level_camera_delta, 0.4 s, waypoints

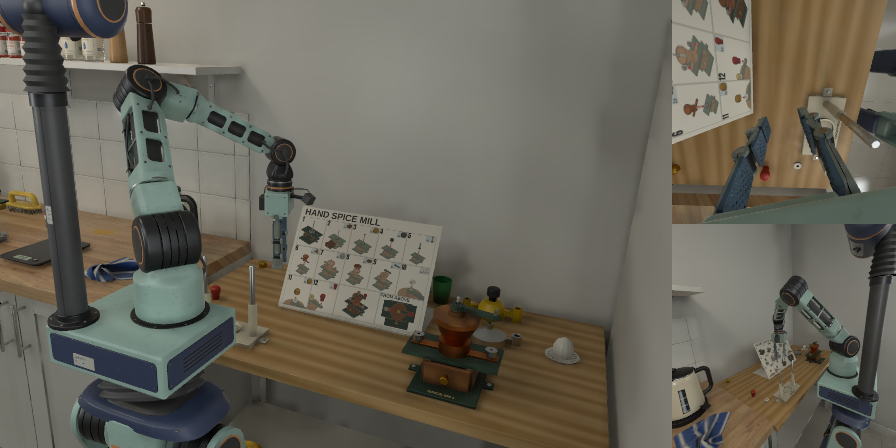R -131 519 1378, 0 100 -2, -9 -2 -100, 44. Base. Camera 706, 1 29 96, 100 -3 0

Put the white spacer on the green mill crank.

R373559552501486501500 B500500500
